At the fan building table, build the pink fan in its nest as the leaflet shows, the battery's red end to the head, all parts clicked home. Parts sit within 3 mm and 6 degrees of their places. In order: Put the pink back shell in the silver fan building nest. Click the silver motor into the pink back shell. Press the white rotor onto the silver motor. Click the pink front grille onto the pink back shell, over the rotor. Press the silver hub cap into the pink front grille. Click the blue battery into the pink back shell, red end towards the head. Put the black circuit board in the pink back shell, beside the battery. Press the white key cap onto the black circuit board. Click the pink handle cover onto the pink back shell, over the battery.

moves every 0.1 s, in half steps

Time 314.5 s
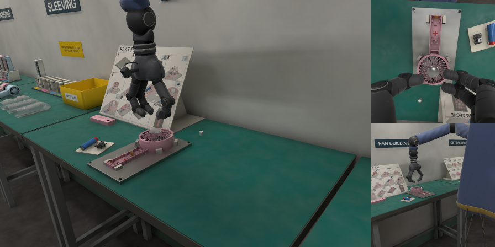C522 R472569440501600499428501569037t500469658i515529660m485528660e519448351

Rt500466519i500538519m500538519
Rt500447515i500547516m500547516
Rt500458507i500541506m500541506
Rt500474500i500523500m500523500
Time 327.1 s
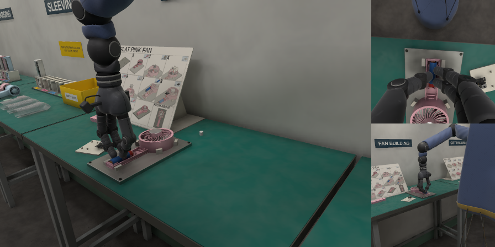C522 R450583418499600499427500568000t500488676i515510678m485510678e522455350

R499472499t500498500i500502500m500502500
R499456499t500493501i500508501m500507501
R497444500t500491501i500510500m500511500
R497442500
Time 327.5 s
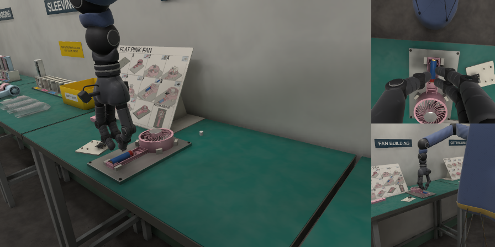C522 R451577417499600499427500568006t500484676i515513678m485513678e522451347

R497450500t500495500m500506500e498472484
R497464500i500503500e498478487
R497482500e500490494
hold
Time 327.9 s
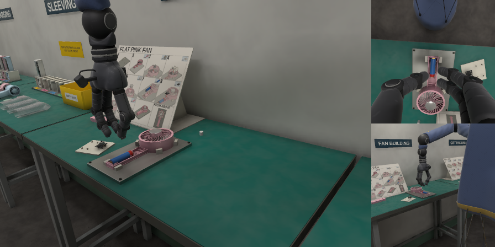C522 R450568417499600499427500568020t500478676i515520678m485520678e521445345

hold
hold
Rt500499501i500500501
Rt500490504i500510504m500510504
Rt500472507i500531507m500531507
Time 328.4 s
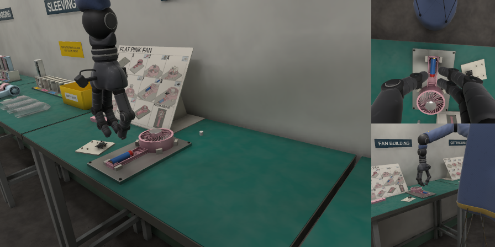C522 R451568417499600499427500568021t500477677i515521678m485520678e521445345

Rt500447504i500555503m500555504
Rt500441497i500557497m500557497
Rt500456493i500541493m500542493
Rt500479494i500521494m500522494
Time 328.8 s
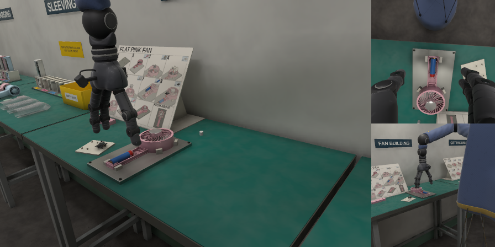C522 R451568417499600499427500568144t500415679i515582681m485581681e521445345

Rt500493497
hold
Rt500503500i500496500m500496500
R496498501t500512500i500488500m500488500
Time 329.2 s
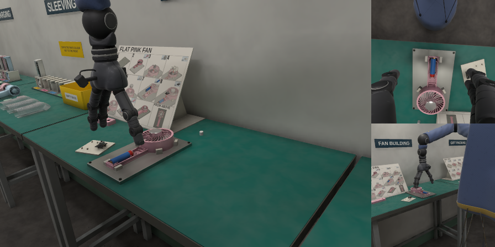C522 R451568417499600499427500568152t500409677i515589678m485589678e521445345

R493498504500498500500
R490500507t500510499i500489499m500490499
R489502509500498500500t500507499i500489499m500490499
R487504510500498500500t500506500i500489500m500489500
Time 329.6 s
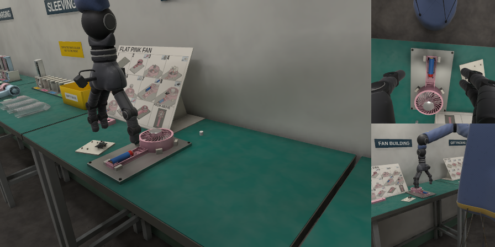C522 R449568419499600499426500567128t500423677i515573678m485574678e520446347

R487502513500496500500t500506500i500488500m500488500
R486504514500496500500t500507500i500487500m500488500
R485504516500496500500t500507500i500488500m500488500
R482506519501494499500t500508500i500488500m500488500
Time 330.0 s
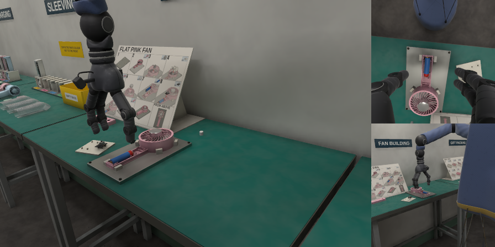C522 R447570422499600499424500565106t500431677i515558678m485560678e518447351

R480506520501492499500t500508500i500488499m500488500
R479508521500492500500t500509500i500488495m500488497
R479508521500492500500t500509500i500488490m500488492
R478508523501492499500t500510500i500486484m500488487e486506526
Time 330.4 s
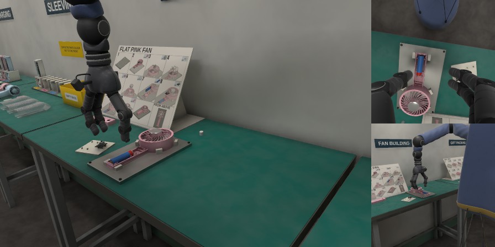C522 R443572426499600498420500561080t500441677i515543673m485545675e515448357

R478506523503490500500t500510500i500488487m500488485e483500523
R478506523500490500500t500510496i500489492m500489489
R478508523500490500500t500512489i500491497m500490494
R479510524500490500500t500512485i500494499m500491498
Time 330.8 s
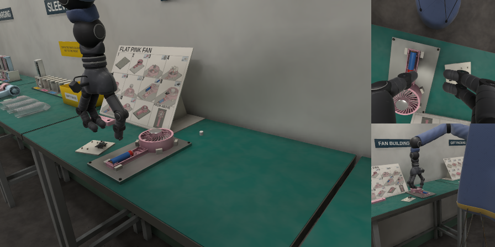C522 R439574432499600499416500555053t500455673i515529660m485530660e511448363

R479510521503490500500t500512486i500495500m500495500
R479508521503492500500t500510491m500496500
R478508523500492500500t500508496
R478510523500492500500t500506499
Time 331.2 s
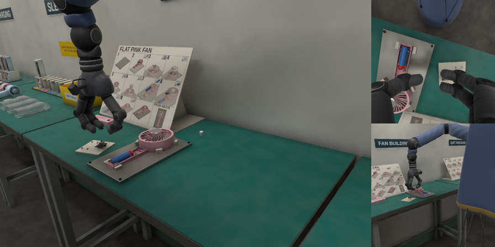C522 R435576437499600499413500549034t500468658i515524660m485524660e507450369

R479510521501492499500t500505500
R480510520501492499500t500504500
R482508519500494500500
R483508517501494501500
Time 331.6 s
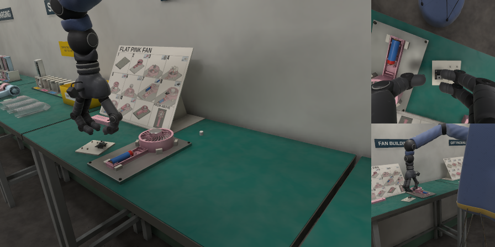C522 R431579441500600499410500544028t500474658i515524660m485524660e504451374

R485508516e489506514
R486510511501496499500
R487508510
R490508507500498500500
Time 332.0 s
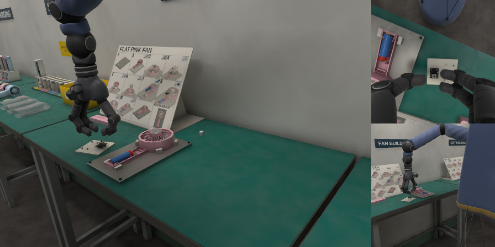C522 R429581444500600500409500542028t500474658i515524660m485524660e501452377

R494508506
R496506504
R496504501
hold
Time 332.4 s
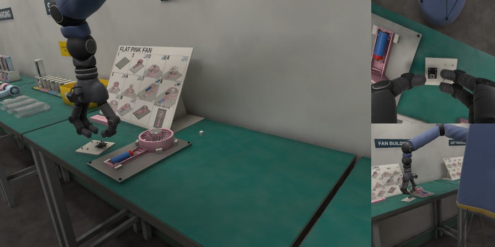C522 R428583445500600500409500541028t500474658i515524660m485524660e500454378

R499500499
hold
hold
hold
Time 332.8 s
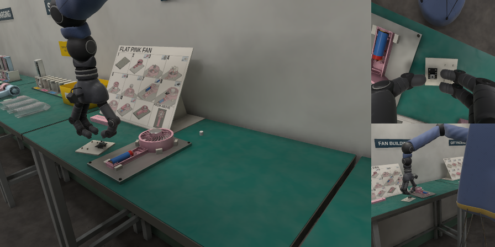C522 R428583445500600500409500541028t500474658i515524660m485524660e501454378

R499514501501496499500i500499500
R501528501501494499500t500502499i500498499m500498499
R500536500t500499500i500499500m500499500
R500530500t500502499i500498499m500498499
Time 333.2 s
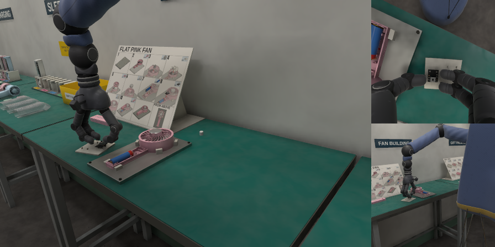C522 R429589445500600500408500539026t500474658i515523660m485523659e501457380

R499520499t500502501i500499500m500499501
Rt500501500m500499500
Rt500503499i500498499m500498499
Rt500501500i500499500m500499500
Rt500502500i500498500m500498500
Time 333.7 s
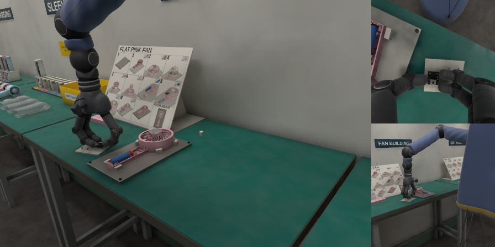C522 R429591445500600500408500539021t500477658i515521659m485521659e501459380

Rt500504501i500496501m500496501
hold
Rt500504500i500495500m500496500
Rt500499500i500500499m500500499
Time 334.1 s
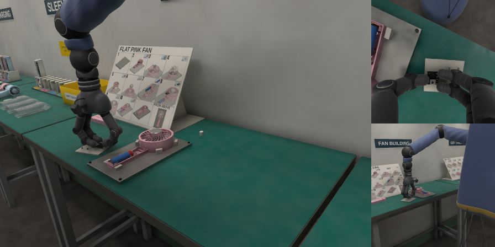C522 R429591445500600500408500539016t500480659i515518660m485518660e501459380

Rt500501498i500499499m500499499
hold
Rt500503499i500498500m500498500
hold
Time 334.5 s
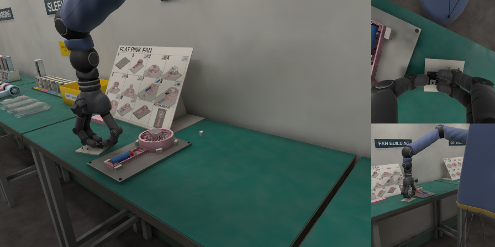C522 R429591445500600500408500539016t500480658i515518660m485518660e501459380

hold
hold
R504488496
R515476487501504499500e515484479
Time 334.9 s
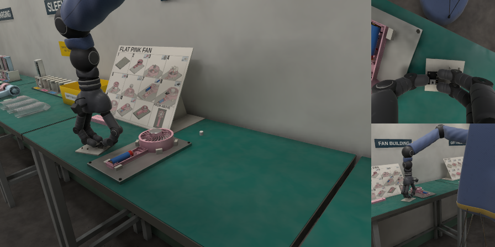C522 R430590445500600500408500539016t500480659i515518660m485518660e501459380

R541468473504514499500e534478454
R560470458506522497500e552484436
R575474450510528496500e559490423
R579478448510532493500e559490420
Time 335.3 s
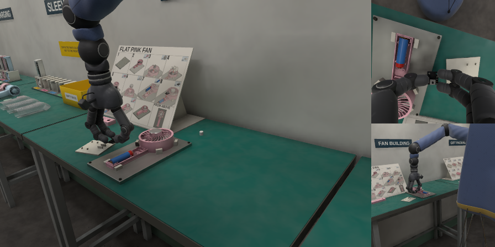C522 R443584436503600506416499554016t500480659i515518660m485518660e511454367

R577482450508532494500e552494422
R572486453507530493500e546494427
R553496466504520496500
R531506480503510497500
